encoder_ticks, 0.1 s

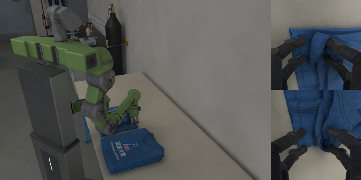R joints 0 -25 41 91 143 126 85, 421 -166 36, 11 14 -98, 61 77 17, 36, tips 18 -25 147, 18 26 147, -18 31 147, -18 -25 147. L joints -61 -30 47 88 115 141 55, 256 -36 36, 11 13 -99, 61 78 17, 34, tips 18 25 146, 18 -25 146, -18 -25 147, -18 25 147. Torso joints 743. Base. Camera -693 -888 982, 75 47 -46, 53 -85 0
2051,1764,2518,3087,3679,3484,3018,36,18,-25,147,18,26,147,-18,31,147,-18,-25,147,1355,1711,2587,3053,3361,3656,2674,34,18,25,146,18,-25,146,-18,-25,147,-18,25,147,743,0,0,2048

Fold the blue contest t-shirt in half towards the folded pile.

2039,1769,2530,3079,3634,3523,3003,38,18,-27,147,18,27,147,-18,30,147,-18,-28,147,1369,1704,2593,3066,3382,3659,2664,39,18,28,146,18,-28,146,-18,-28,147,-18,28,147,746,0,0,2048
